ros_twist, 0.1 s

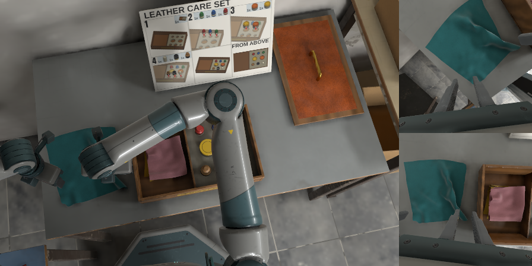R 422 74 99, 12 0 -99, -8 -100 -1, 34. L 425 270 93, -5 3 -100, -51 -86 0, 42. Base. Camera 145 -124 1264, 29 -6 -95, -17 -99 1

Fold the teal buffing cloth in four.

right_twist: {linear: {x: 0.027, y: 0.014, z: 0.000}, angular: {x: 0.01, y: 0.06, z: -0.64}}
right_gripper: {position: 0.034}
left_twist: {linear: {x: 0.023, y: 0.011, z: 0.006}, angular: {x: 0.00, y: -0.04, z: -0.44}}
left_gripper: {position: 0.040}
cmd_vel: {linear: {x: 0.000, y: 0.000}, angular: {z: 0.00}}
